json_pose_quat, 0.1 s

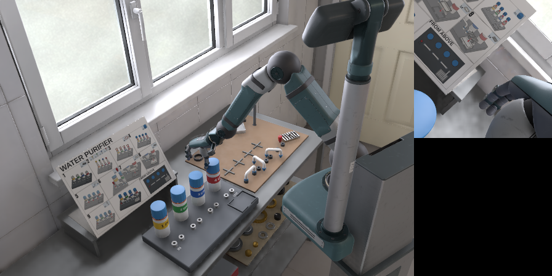R 575 263 172, 11 5 -99, 90 43 12, 72, tips 24 1 124, 21 88 126, 4 88 125. Base. Camera -570 823 1166, 72 -39 -57, -51 -86 -6
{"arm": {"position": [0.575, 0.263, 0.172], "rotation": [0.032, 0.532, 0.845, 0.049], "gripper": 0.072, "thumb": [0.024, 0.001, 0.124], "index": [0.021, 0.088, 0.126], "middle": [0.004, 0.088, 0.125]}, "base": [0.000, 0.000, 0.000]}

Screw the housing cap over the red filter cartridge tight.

{"arm": {"position": [0.599, 0.246, 0.171], "rotation": [0.034, 0.549, 0.833, 0.050], "gripper": 0.064, "thumb": [0.018, 0.009, 0.124], "middle": [0.004, 0.089, 0.125]}}
